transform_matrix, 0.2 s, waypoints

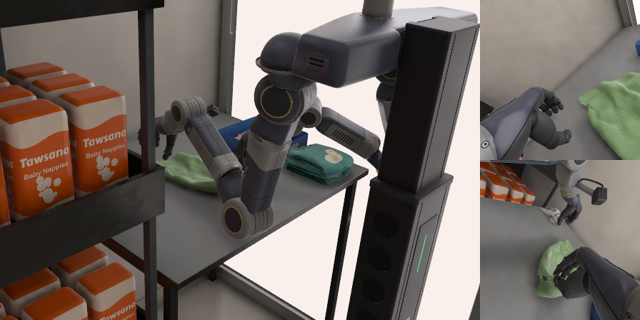R 340 20 894, 16 7 -99, 89 41 17, 0, tips 17 44 121, 22 57 126, 4 56 125, -13 51 122, -27 54 109. L 543 165 914, 25 -3 -97, -96 13 -26, 43, tips 15 -18 124, 21 -76 125, 4 -76 126, -13 -76 122, -28 -78 110. Base. Camera -556 1014 1560, 61 -66 -44, -71 -70 6
right matrix: -0.420 0.893 0.158 0.340 0.907 0.415 0.067 0.020 -0.006 0.172 -0.985 0.894; gripper: 0.000; thumb: 0.017 0.044 0.121; index: 0.022 0.057 0.126; middle: 0.004 0.056 0.125; ring: -0.013 0.051 0.122; little: -0.027 0.054 0.109
left matrix: -0.131 -0.958 0.255 0.543 -0.991 0.126 -0.034 0.165 0.001 -0.257 -0.966 0.914; gripper: 0.043; thumb: 0.015 -0.018 0.124; index: 0.021 -0.076 0.125; middle: 0.004 -0.076 0.126; ring: -0.013 -0.076 0.122; little: -0.028 -0.078 0.110
base: 0.000 0.000 0.000

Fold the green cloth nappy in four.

right matrix: -0.420 0.894 0.158 0.340 0.907 0.415 0.068 0.020 -0.005 0.171 -0.985 0.893; thumb: 0.018 0.058 0.115; index: 0.021 0.044 0.121; middle: 0.004 0.051 0.123; little: -0.027 0.055 0.109
left matrix: -0.087 -0.975 0.206 0.592 -0.996 0.086 -0.017 0.130 -0.001 -0.207 -0.978 0.894; gripper: 0.042; index: 0.021 -0.074 0.125; middle: 0.004 -0.075 0.126
